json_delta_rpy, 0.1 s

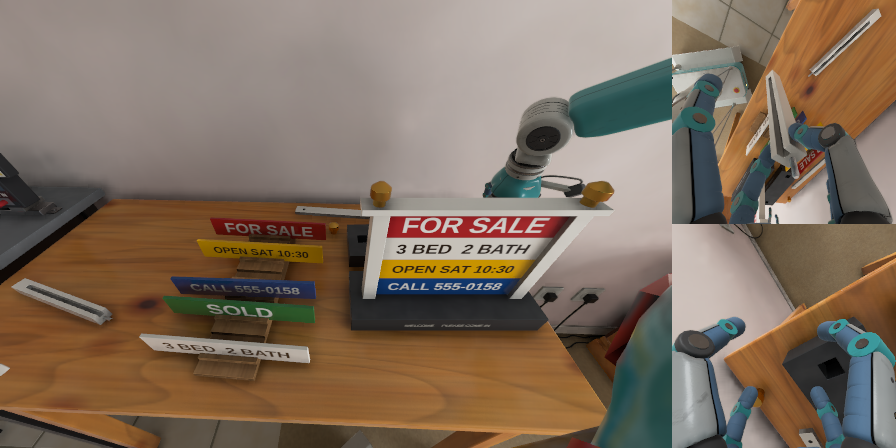R 291 -601 86, 3 -25 -97, 42 88 -21, 88, tips 0 -54 123, 48 0 123, 0 48 123, -48 0 123. L 441 219 334, 12 -16 -98, 78 62 -1, 17, tips 0 15 123, 75 0 122, 0 -16 124, -75 0 122. Base. Head -34 40. Camera 146 -48 423, 63 -43 -65, -57 -82 0

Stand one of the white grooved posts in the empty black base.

{"right": {"position": {"x": 7.9, "y": -0.7, "z": 0.2}, "rotation": {"roll": 0.1, "pitch": -0.1, "yaw": 1.9}, "grip": 0.56, "thumb": {"thumb_x": 0.0, "thumb_y": 2.7, "thumb_z": 0.0}, "index": {"index_x": -3.6, "index_y": 0.0, "index_z": 0.1}, "middle": {"middle_x": 0.0, "middle_y": -3.6, "middle_z": 0.1}, "ring": {"ring_x": 3.6, "ring_y": 0.0, "ring_z": 0.1}}, "left": {"grip": 0.02}}
